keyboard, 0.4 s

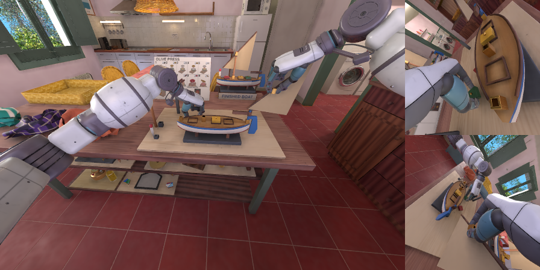R 286 179 536, 0 91 41, -99 -7 15, 1, tips 22 44 153, 24 74 155, 9 56 79. L -46 351 622, -6 95 30, -95 3 -31, 17, tips 22 -31 153, 23 -83 155, 9 -54 80. Base. Camera 411, 0 61 80, 100 0 0

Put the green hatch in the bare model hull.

R> x1 L> d18 r51 s4 q13 x14 thumb -1 5 0 index -1 -3 0 middle 0 -1 1
